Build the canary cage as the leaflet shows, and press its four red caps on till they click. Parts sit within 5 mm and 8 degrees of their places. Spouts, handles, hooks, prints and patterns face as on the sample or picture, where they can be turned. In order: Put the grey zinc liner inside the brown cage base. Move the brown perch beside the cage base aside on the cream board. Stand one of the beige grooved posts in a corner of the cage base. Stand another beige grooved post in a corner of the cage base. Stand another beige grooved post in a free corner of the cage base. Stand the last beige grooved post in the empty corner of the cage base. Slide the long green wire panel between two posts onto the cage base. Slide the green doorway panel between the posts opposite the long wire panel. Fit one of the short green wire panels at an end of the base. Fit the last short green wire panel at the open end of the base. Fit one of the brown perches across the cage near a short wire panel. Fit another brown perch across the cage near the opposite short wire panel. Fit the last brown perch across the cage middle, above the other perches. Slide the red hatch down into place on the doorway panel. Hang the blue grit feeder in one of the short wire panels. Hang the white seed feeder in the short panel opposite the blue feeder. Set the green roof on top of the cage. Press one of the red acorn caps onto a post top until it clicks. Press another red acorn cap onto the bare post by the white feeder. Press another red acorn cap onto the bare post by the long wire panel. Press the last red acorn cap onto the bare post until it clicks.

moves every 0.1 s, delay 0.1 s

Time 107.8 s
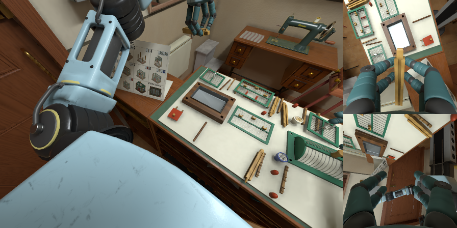C557 R610567281415548522482513402051t519467631i519535631m481535631r481464631e619549203 L532551379520596482413509452012t519514630i519486630m481486631r481514631e473524334 E537557

R423464503503483541500t500504500i500494500m500494500r500505500 L528519486503540479500e507514504
R428461499502483542500i500498499m500498499r500502499 L527519485503539478500e506515503
R437458495501483543500t500507498i500493498m500493498r500507498 L527519483505538478500
R445457493499483544500t500501500i500499500m500499500r500502500 L526520482506537477500
R455458492497484544500e494524516 L525520481507537476500
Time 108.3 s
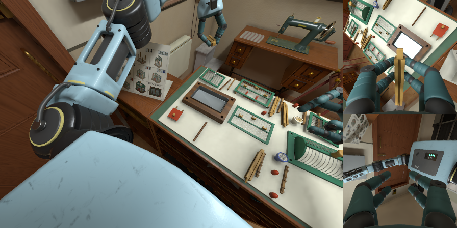C557 R580552283400497501499513401033t519476631i519525631m481525631r481474631e619557207 L544558373532590470406535504012t519514630i519486630m481486631r481514631e476529335 E537557

R464459491496484544500 L524521479507536475500
R473461492494484544500 L523521477508535474500
R481464492493484543500 L522521476509534473500
R489468494492484543500 L521521475511534472500
R496471496491484543500 L520521473512533472500
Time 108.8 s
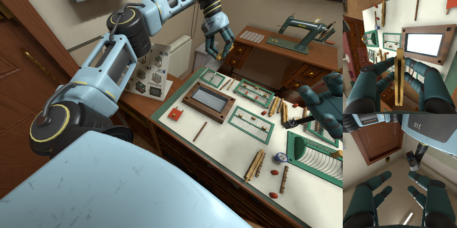C557 R566535280420442482514511402033t519476631i519525631m481525631r481475631e616567213 L554567365544580460436559549012t519514630i519486630m481486631r481514631e473538338 E537557

R502477499489484542500e486529514 L519521472512531471500
R507482502488484542500 L518521470513530470500e491525504
R511488505487484541500 L516521469514529469500e489525504
R514493508487483541500 L515521468515528469500e490526502
R516500511486483541500 L514521467515527468500e491528501
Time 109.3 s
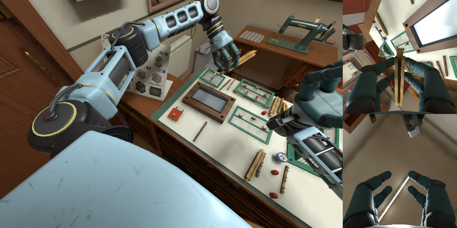C557 R568525279469407480529510405033t519476631i519525631m481525631r481475631e611578218 L563575354554568451490563577012t519514630i519486630m481486631r481514631e469547340 E537557

R517507514486483540500 L513522466516526468500e492528500
R516515517485483539500 L511521465517525467500
R515520519485482539500 L510521464517524467500
R512527521484482539500 L508519465517522467500
R510532523484481538500e471528505 L506517467516519469500
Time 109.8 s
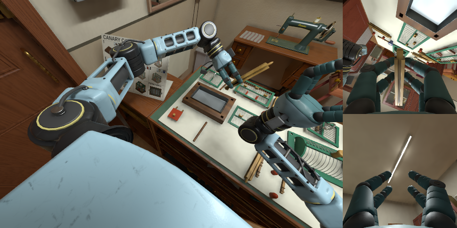C557 R576527286525403498545513412033t519476631i519525631m481525631r481475631e602590222 L568584341562554443542538582012t519514630i519486630m481486631r481514631e465559340 E537557

R505538524483481538500e471526503 L504514472514515474500
R501542525483480537500 L503511477510510480500
R496547525483480537500 L502507483507507487500
R491550524483480537500 L500505488504504492500
R485552524482479537500e467522498 L500502493503502495500
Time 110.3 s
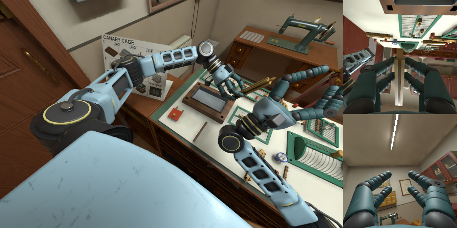C557 R580543297565430530558521422033t519476631i519525631m481525631r481475631e590601223 L571589331566543439566506575012t519514630i519486630m481486631r481514631e462568338 E537557

R479553523482479536500e468520497
R474554523482478535500e470517496
R472552522483479533500e472515496 L500500498
R477542521486482528500
R485531518490486521500
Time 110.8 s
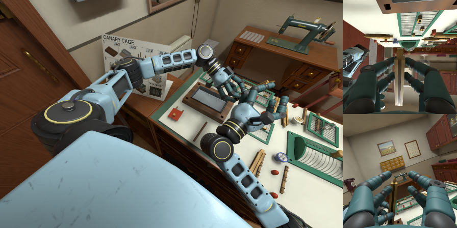C557 R572565307575477562566534433033t519476631i519525631m481525631r481475631e578609222 L571590329567542439567501574012t519514630i519486630m481486631r481514631e461569338 E537557

R493519514494491514500
R497512510496494509500
R499507506
hold
R499501500499499501500
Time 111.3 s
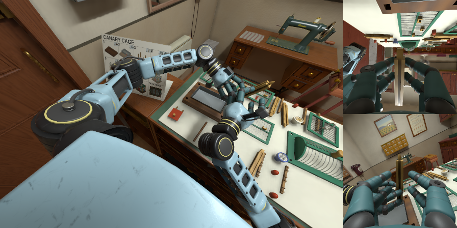C557 R568574314569499573566542438033t519476631i519525631m481525631r481475631e573611222 L571590329567542439567501574012t519514630i519486630m481486631r481514631e461569338 E537557

hold
hold
hold
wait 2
R501500498 L500499498t500473485i500543464m500544464
L501499498
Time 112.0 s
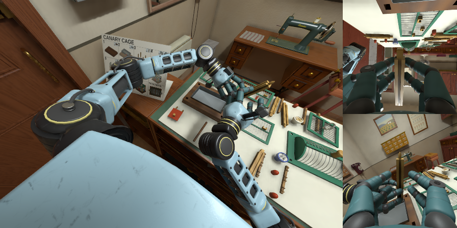C557 R568575314568500573567542438033t519476631i519525631m481525631r481475631e573611222 L571590329567542439567501574012t519514630i519486630m481486631r481514631e461569338 E537557

hold
L501499498
hold
hold
R505500503501498500500
R510500509501497499500
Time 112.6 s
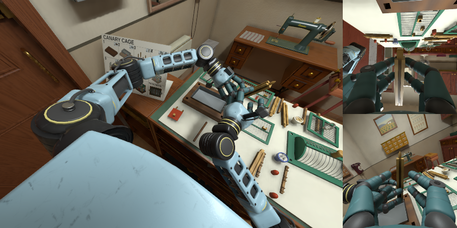C557 R568575314568500573567542438033t519476631i519525631m481525631r481475631e573611221 L571590329567542439567501574012t519514630i519486630m481486631r481514631e462569338 E537557

R514500513502496499500
R515500515
R514500515
R513499514501498500500t500506500i500495500m500495500r500506500
R510499510
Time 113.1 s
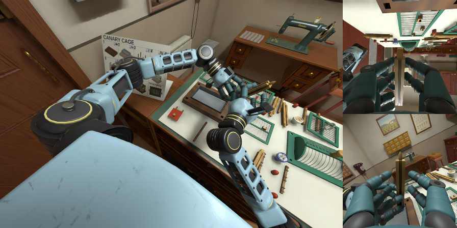C557 R574575320565498576569542442033t519476631i519525631m481525631r481475631e576610221 L571590329567542439567501574012t519514630i519486630m481486631r481514631e462569338 E537557

R507499506t500506500i500494500m500494500r500506500
Rt500506500i500494500m500494500r500506500
Rt500506500i500495500m500495500r500506500
Rt500506500i500495500m500495500r500506500
Rt500501500i500499500m500499500r500506500
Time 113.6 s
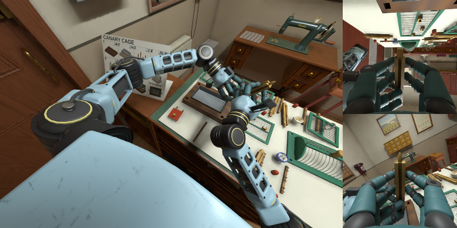C557 R576575322564498577570543443017t519485632i519518632m481518631r481484631e577609222 L571590329567542439567501574012t519514630i519486630m481486631r481514631e461569338 E537557

R500500499t500503499i500497499m500497499r500502499
Rt500515493i500478490m500478490r500520490
Rt500526486i500462477m500462477r500536477
Rt500533478i500454464m500454464r500544464
Rt500532479i500455465m500455465r500543465
Rt500531480m500456466r500542466
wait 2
L499498499t500486494i500526486m500526486r500474487
L498498500t500500499i500500501m500499500r500499500
L495496503t500502500i500498500m500498500r500502500
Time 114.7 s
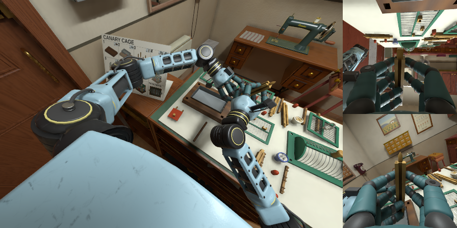C557 R576575322564498576570543442012t519488630i519516631m481515631r481487630e577609222 L571590329567542439567501574012t519514630i519486630m481486631r481514631e461569338 E537557

L492494506t500504500i500496500m500496500r500504500
L486491511
L481488516i500499499
L477485519500501500500t500499500
L476484520t500500501i500498500m500498500r500503500
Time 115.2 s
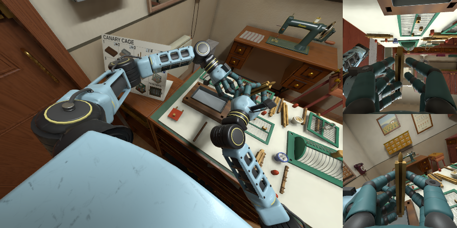C557 R576575322564498577570543443012t519488630i519516631m481515631r481487630e577609222 L567588332567542439567501574021t519519630i519482631m481481631r481518631e459569338 E537557

R500499499 L482488515t500501501
Lt500503501i500497501
hold
Lr500501500
Li500499500
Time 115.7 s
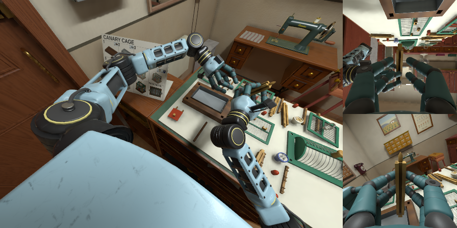C557 R576575322564498577570543443012t519488630i519516631m481515631r481487630e578609222 L561584338567542438568501574025t519521631i519479631m481479631r481521631e456567339 E537557

hold
L499497499501500501500
L495487500505500504500
L490477501511501509500
L483471503518501517500
R501500500499500499500 L477471505525502524500
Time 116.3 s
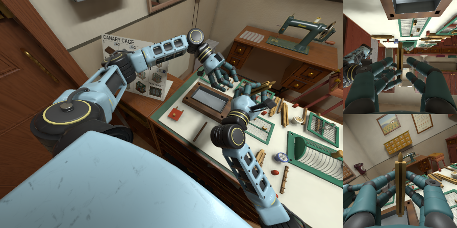C557 R576575322564498577570543443012t519488630i519516631m481515631r481487630e578609222 L560581338565547440568500573026t519521631i519479631m481479631r481521631e455565339 E537557

R506504512495500497500e506494509 L472475507530502528500
R512509527490499494500 L469480508532503530500
R519516544485498491500t500530481m500456465r500542466 L465484510532504531500
R524522555483496489500 L461486511532504532500
R525528559482496489500 L455488513532504533500
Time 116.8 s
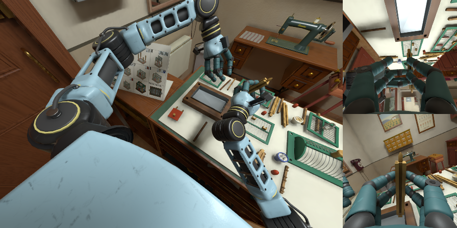C557 R579578330564501577572534440012t519488630i519516631m481515631r481487630e579607226 L549573342540584463571497570026t519521631i519478631m481479631r481521631e457549341 E537557

R524531555483495490500e506479528 L449490514531504532500e501470497
R518530541486496492500e504484521 L440493517524503525500e483479497
R512527526491497495500e503489513 L433495519516502517500
R506520514494498497500 L435498518
R503514508 L444500515503501505500
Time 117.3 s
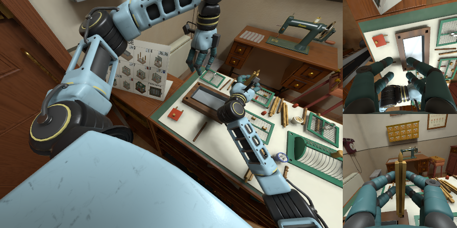C557 R587589349561509579578511438012t519488630i519516631m481515631r481487630e580600236 L527570349505600497575499567026t519521631i519478631m481479631r481521631e452539340 E537557

R502508504 L463501509
R502505501 L480501504
hold
hold
hold
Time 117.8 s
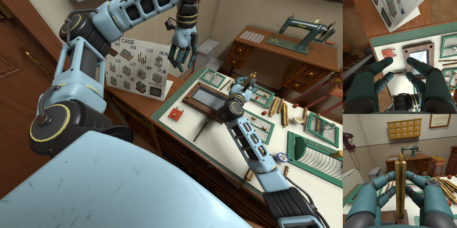C557 R588593352560510579579509439012t519488630i519516631m481515631r481487630e581600237 L513570354501600500575500566026t519521631i519478631m481479631r481521631e442540338 E537557

hold
hold
R500501499
R500504498500499499500
R500505498
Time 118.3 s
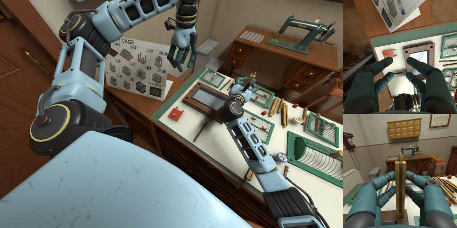C557 R588594352560510579579509439012t519488630i519516631m481515631r481487630e581600237 L513570354500600499575500566026t519521631i519478631m481479631r481521631e442540338 E537557

R500505498
R500505498t500529482i500455464
R500505498
R500505499
R501505499
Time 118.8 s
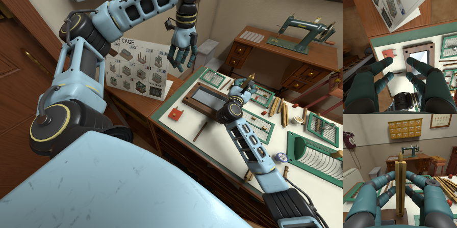C557 R588596352560510580579508440012t519488630i519516631m481515631r481487630e581600236 L513570354500600499575500566026t519521631i519478631m481479631r481521631e442540338 E537557

R500499499
hold
hold
hold
R500499498
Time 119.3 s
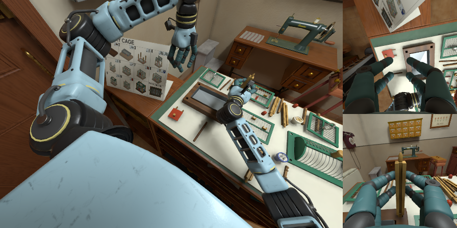C557 R588596352560510580579508439012t519488630i519516631m481515631r481487630e580600236 L513570354500600499575500566026t519521631i519478631m481479631r481521631e442540338 E537557

hold
R501499498
R503499499
hold
R503500499500500499500
